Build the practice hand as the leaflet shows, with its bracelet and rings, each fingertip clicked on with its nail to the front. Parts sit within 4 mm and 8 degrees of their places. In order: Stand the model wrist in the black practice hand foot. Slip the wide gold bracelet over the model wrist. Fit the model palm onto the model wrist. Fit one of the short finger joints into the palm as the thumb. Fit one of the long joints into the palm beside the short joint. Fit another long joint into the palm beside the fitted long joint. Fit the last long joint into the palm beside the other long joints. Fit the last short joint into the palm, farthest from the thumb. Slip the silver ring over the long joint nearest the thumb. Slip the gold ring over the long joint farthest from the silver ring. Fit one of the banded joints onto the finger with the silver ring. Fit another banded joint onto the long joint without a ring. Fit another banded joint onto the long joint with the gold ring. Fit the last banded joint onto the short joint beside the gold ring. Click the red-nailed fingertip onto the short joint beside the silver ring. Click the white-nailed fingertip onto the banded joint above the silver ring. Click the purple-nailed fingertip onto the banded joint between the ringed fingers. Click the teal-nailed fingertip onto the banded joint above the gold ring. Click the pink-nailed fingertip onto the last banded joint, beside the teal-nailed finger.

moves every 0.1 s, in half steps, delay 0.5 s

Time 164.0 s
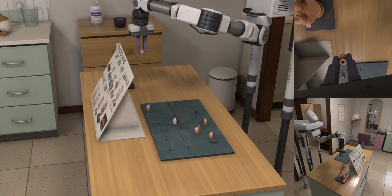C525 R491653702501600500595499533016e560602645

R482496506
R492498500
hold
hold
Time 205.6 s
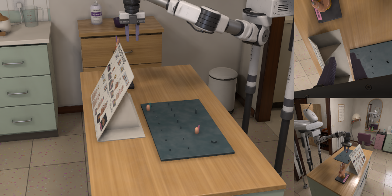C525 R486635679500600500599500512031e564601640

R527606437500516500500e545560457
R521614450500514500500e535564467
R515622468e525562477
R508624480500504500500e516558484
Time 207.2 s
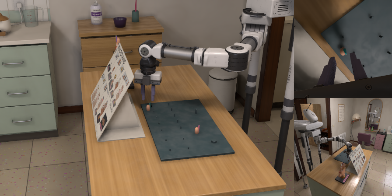C525 R501691645500600500598500480031e587633618

R500540500e496512502
R500536500
R500526500500500500469
R502514500
R500506500
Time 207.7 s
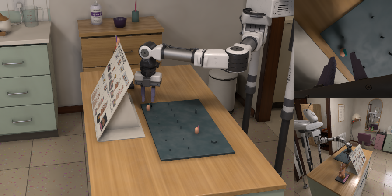C525 R501693645500600500598500481031e587634617

R500502500
hold
hold
hold
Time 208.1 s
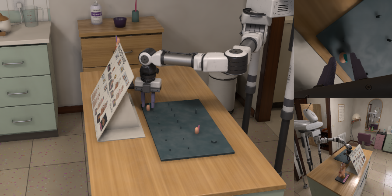C525 R501700645500600500598500481031e587636618

hold
R500488500
R500470502
R498438502500496500500
R498412504500492500500
R496386508500492500500e494440504
R496372510500490500500e492426508
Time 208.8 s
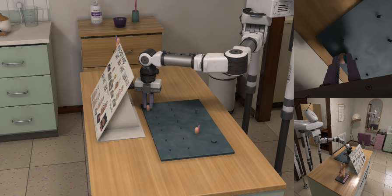C525 R501700645500600500598500481016e587637618

R494366514500488500500e486426514
R492372522500484498500e482434520
R483392538500460498500e469442527
R475412553500434500500e461444535
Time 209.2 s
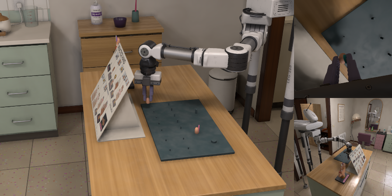C525 R501689646500600500599500484016e587632618

R469424565500420500500e453446543
R466426571500418500500e451448549
R466432571500418500500e455450551
R467440569500418500500e457454553
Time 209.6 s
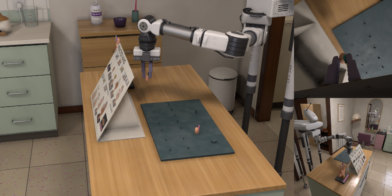C525 R500662649500600500600500493016e584618620

R469452565500418500500e461460553
R469462567500418500500e463466553
R469476569500418500500e463474553
R466486571498418502500e463478555
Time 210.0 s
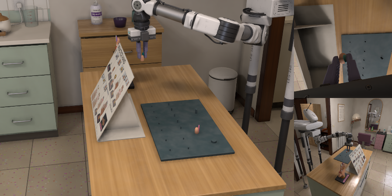C525 R493643663500600500587500549016e573604631

R466494571498418502500e463484555
R466498573500418500500e463488557
R466500571502418500500e465490559
R466502571500418502500e467492561
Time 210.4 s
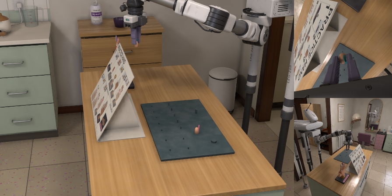C525 R487634676500600500551500586016e567598640

R466508571500418502500e465498561
R468514571500418502500e465500561
R468520571500418500500e469506563
R468524571500418500500e469510565
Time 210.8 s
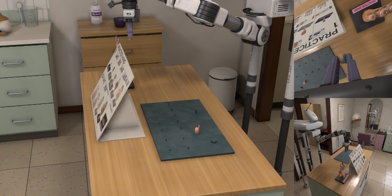C525 R480632691500600500495500600016e559594652

R469526567500424502500e469514563
R471524557500432502500e477514556
R481518542500450502500
R489510524500470500500
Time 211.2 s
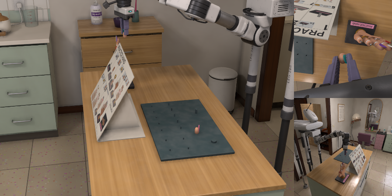C525 R473634705500600500440500580016e551593665

R494504512500486500500
R496502504500494500500
hold
R500500500
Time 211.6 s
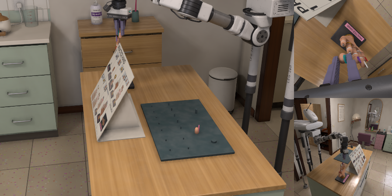C525 R467639719500600500407500538016e545596678

hold
hold
R500508502
R500516502
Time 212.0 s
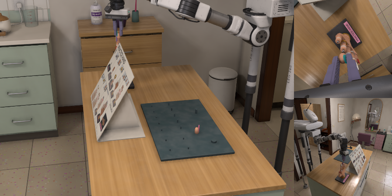C525 R465640722500600500403500524016e544597682

R500524500500502498500
R500528500502504498500
R500526500
R500518500
R500514500
R500512500
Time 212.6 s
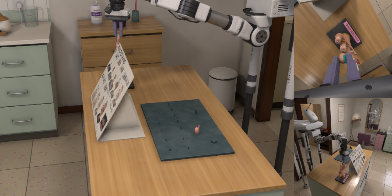C525 R465642723500600500403500524016e544598681

R500510500
R500506500500500498500
hold
hold
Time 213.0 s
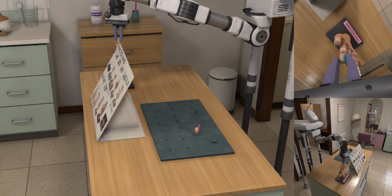C525 R465646723501600501403501526016e543600680

R500510500
R500516500
R500520500
R500520500e500500498
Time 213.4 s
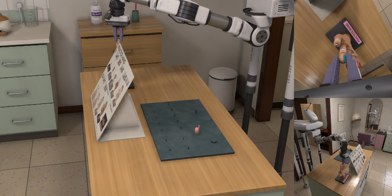C525 R465648723501600501403501526016e543601680

hold
hold
R500506500
R500502500
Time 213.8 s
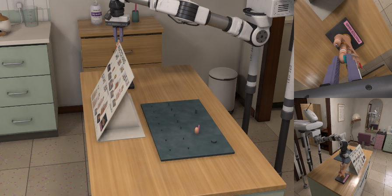C525 R465648723501600501403501526016e543601680

R500498502
R500496502
R500496500
hold
hold
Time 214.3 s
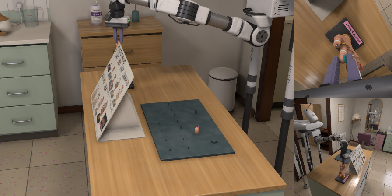C525 R465650723501600501403501526016e543601680

hold
R500498500500500500511
R502500500
hold
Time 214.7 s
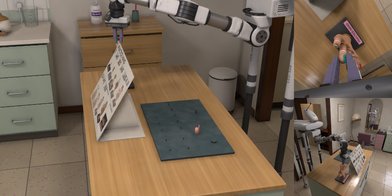C525 R465650723502600500403502526016e543601680

R500500500
hold
hold
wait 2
R500488500
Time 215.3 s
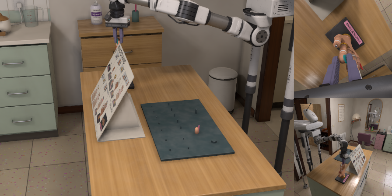C525 R465649723502600501403501526025e543601680

R500474498500500502504
R506460492
R514456478498500502500
R531460451498502502500
R550468423
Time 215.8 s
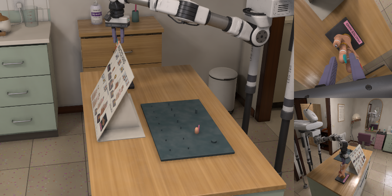C525 R465649723502600501403502526027e543601680

R564472399500502500500e554482387
R572476392502504498500e559504381
R570490393e562512387
R568508395500504500500e566510399
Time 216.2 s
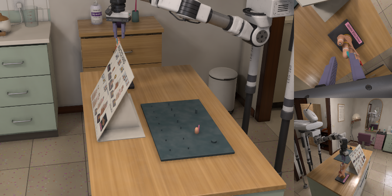C525 R467641720500600500403500526031e544598678

R568530397e574510406
R570546395500502498500e578518410
R568554395500504498500e582524416
R568556395500504498500e586528422
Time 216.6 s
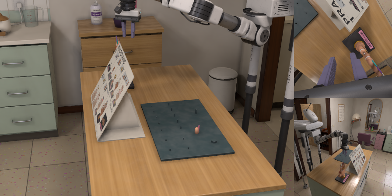C525 R480636700500600500404499528031e555594657

R568556395e588532430
R568554395500502498500e591530438
R568556395500504498500e591532446
R568554395500504500500e595532452
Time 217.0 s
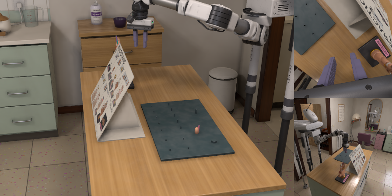C525 R494643679499600500405499530031e570597637

R568554395500504500500e593534460
R568554395e589534468
R568554397500502498500e589534474
R568556397500504498500e586532480
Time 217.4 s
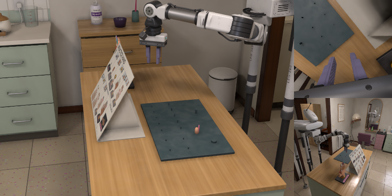C525 R508654657500600500405500532031e588603622

R568556395e584532486
R568554395500504500500e580536490
R568554395e574532496
R566554399498502500500
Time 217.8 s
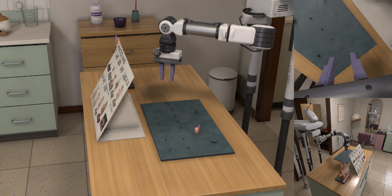C525 R523666635499600500406499534031e608610613

R560552409498502500500
R548548425
R531542455500502500500
R512530480e510510500
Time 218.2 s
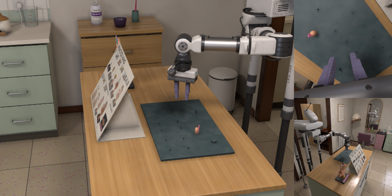C525 R537677614500600501407499537031e625617610

R504516494
R500508496
hold
R500500500
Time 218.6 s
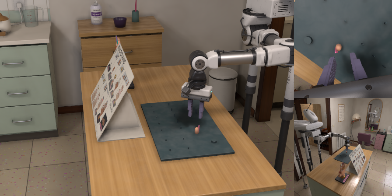C525 R549688596500600500408500538031e637624610

hold
hold
R500500500
hold
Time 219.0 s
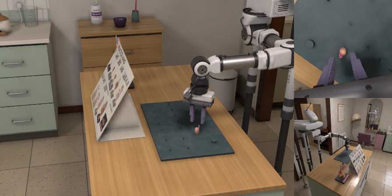C525 R549691595500600500408500539031e638626610

R500502500
R500510500
R500520500
R500534500
R500544500
R498540500
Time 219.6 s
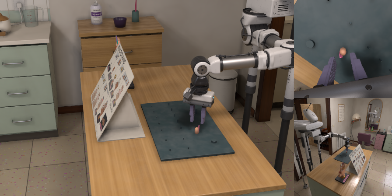C525 R549691595500600500408500539031e638626610

R500528500500498500469
R500514500
R500506500
hold
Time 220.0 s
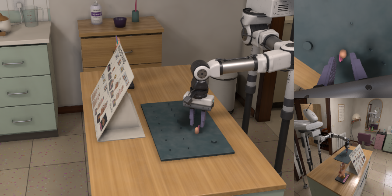C525 R550696595500600500408500539031e638628610

hold
hold
hold
hold
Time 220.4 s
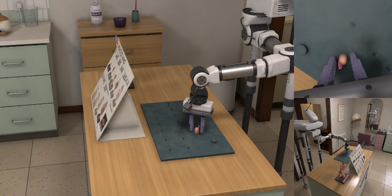C525 R549701594500600500407500538025e638632610

R500488502
R498476506500504500500
R491462528500520500500e494470500
R485458554500538500500
R474454585500552500500
R466454605500558500500
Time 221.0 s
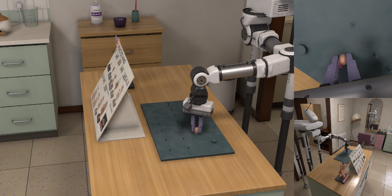C525 R549701595500600500407500538016e638632610

R458454617500564498500e454476497
R456454617500570498500e442472499
R452454615502572500500e434476501
R450456613502572500500e424482504
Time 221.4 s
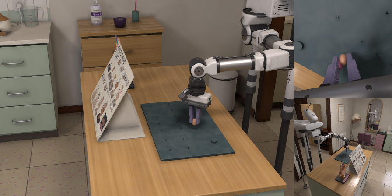C525 R547694602499600500416500554016e637627610

R444454611500570500500e414480508
R442454611500570500500e406480514
R438452609500572500500e402480520
R436454605502572500500e393484530
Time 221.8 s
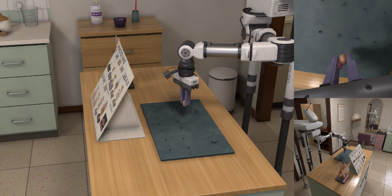C525 R538684626500600499450501587016e628622609

R432454603502572500500e393488536
R430454603500572500500e393486544
R428454600500572500500e393484554
R424454598500572500500e397484562
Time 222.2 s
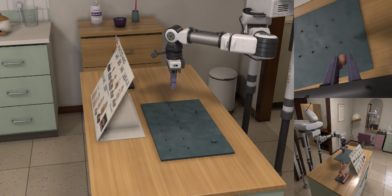C525 R527674649500600500499500600016e611618611

R420456594500572500500e396488572
R416458594500572502500e400490580
R412462594500572502500e406490588
R410466592500572502500e412490596
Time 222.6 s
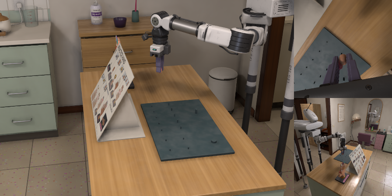C525 R512664671500600500549500587016e589615618

R406468588500574502500e418490606
R406468584500572502500e426490614
R412472574500564502500e438492613
R425476560500552502500e452492603
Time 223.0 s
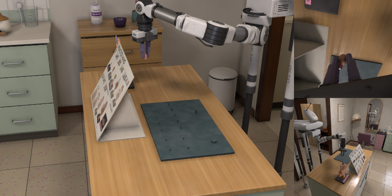C525 R495655690501600500586500551016e567612633

R447484539500536502500
R468490521500522502500
R484496506500510502500
R492498502500504502500
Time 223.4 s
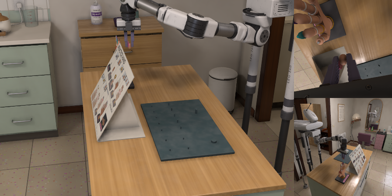C525 R477648709501600500600499501016e550610655

hold
hold
hold
R500508498500500498500
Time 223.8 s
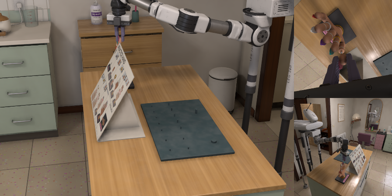C525 R467645716500600500597500478016e542609672

R498516498
R498526498
R498528498
R500524498500498498500
R500520500
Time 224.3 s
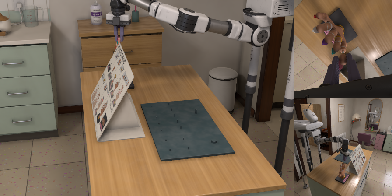C525 R466645717499600500597500477016e542609673

R500516500500500500500
R500512500
R500506500
R500504500
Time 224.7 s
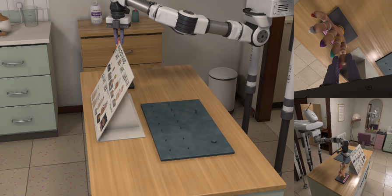C525 R466650716500600500597500477016e542612672

hold
hold
R500510500
R500516500
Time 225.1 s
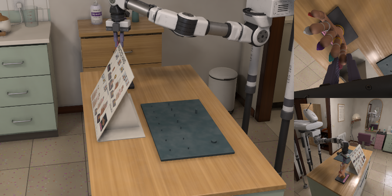C525 R466653716501600500597499477016e541613671

R500518500
R500518500
R500518500
hold
R498506500
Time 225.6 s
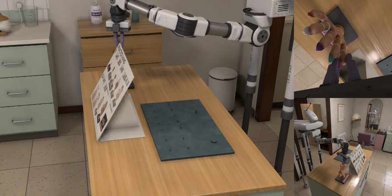C525 R466654716501600500597499477016e541614671

R500500500e500492502
R500496500
R500494500
hold
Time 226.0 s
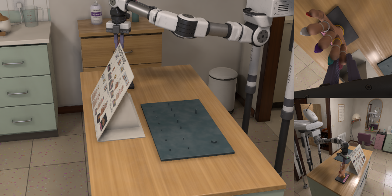C525 R466655716501600500597499477016e541615671

hold
R500494498
hold
hold
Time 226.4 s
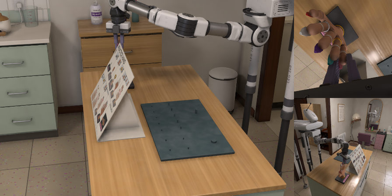C525 R466655716501600500597499477016e542614671

R500500500500500500511
R500502500
hold
hold
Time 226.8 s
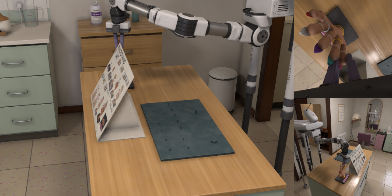C525 R466655716501600500597499477016e542614671

hold
hold
hold
hold
R500488500
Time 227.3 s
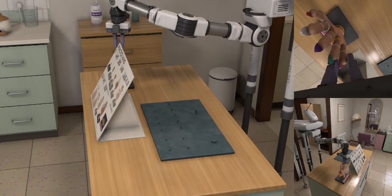C525 R466655716501600500597499477027e542614671

R500474500
R502452502500500502500
R504438504500500502540
R512440514500500502540
R521454526500500500540e506472508
R527472533500500500540
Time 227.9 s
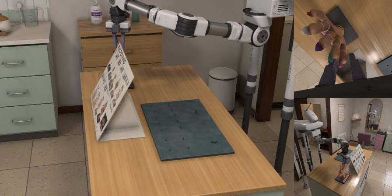C525 R466653716501600500597499477027e542613671

R531482537500500500540
R541490549500500500540
R553492565500500500527
R560496573e500492506
